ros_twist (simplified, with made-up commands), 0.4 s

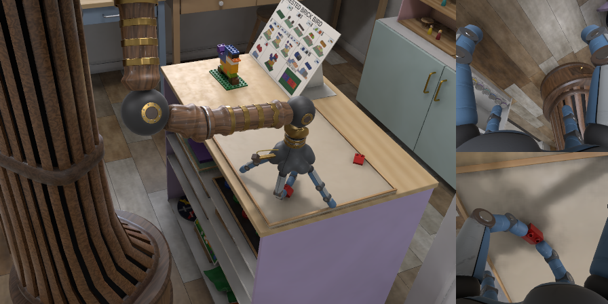R 202 -639 800, 0 0 -100, 100 -1 0, 27, tips 0 -23 164, 144 0 159, 0 24 163, -142 0 161. L 429 492 641, 0 0 -100, 85 -53 0, 195, tips 0 110 179, 110 0 179, 0 -110 179, -110 0 179. Base. Camera -848 -930 1787, 71 33 -62, 46 -89 5

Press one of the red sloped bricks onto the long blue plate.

right_twist: {linear: {x: 0.001, y: 0.000, z: 0.011}, angular: {x: 0.00, y: 0.00, z: 0.00}}
right_gripper: {position: 0.011}
right_thumb: {thumb_x: 0.000, thumb_y: 0.025, thumb_z: -0.017}
right_index: {index_x: -0.027, index_y: 0.000, index_z: 0.019}
right_middle: {middle_x: 0.000, middle_y: -0.037, middle_z: -0.027}
right_ring: {ring_x: 0.030, ring_y: 0.000, ring_z: 0.024}
left_twist: {linear: {x: 0.000, y: 0.000, z: 0.000}, angular: {x: 0.00, y: 0.00, z: 0.00}}
left_gripper: {position: 0.195}
left_thumb: {thumb_x: 0.000, thumb_y: 0.000, thumb_z: 0.000}
left_index: {index_x: 0.000, index_y: 0.000, index_z: 0.000}
left_middle: {middle_x: 0.000, middle_y: 0.000, middle_z: 0.000}
left_ring: {ring_x: 0.000, ring_y: 0.000, ring_z: 0.000}
cmd_vel: {linear: {x: 0.000, y: 0.000}, angular: {z: 0.000}}
